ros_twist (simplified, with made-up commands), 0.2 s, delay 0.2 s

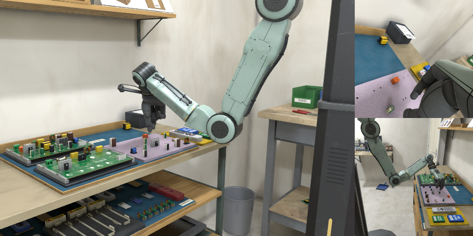R 583 -106 93, 1 -5 -100, 25 -97 5, 11, tips 20 35 149, 21 78 150, 8 52 90, -14 49 79. Base. Camera -158 1022 418, 47 -86 -21, -87 -49 1

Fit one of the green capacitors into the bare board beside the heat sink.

twist: {linear: {x: -0.012, y: -0.148, z: -0.037}, angular: {x: -0.02, y: 0.01, z: -0.37}}
gripper: {position: 0.011}
thumb: {thumb_x: 0.000, thumb_y: 0.000, thumb_z: 0.000}
index: {index_x: 0.000, index_y: 0.000, index_z: 0.000}
middle: {middle_x: 0.000, middle_y: 0.000, middle_z: 0.000}
ring: {ring_x: 0.000, ring_y: 0.000, ring_z: 0.000}
cmd_vel: {linear: {x: 0.000, y: 0.000}, angular: {z: 0.00}}
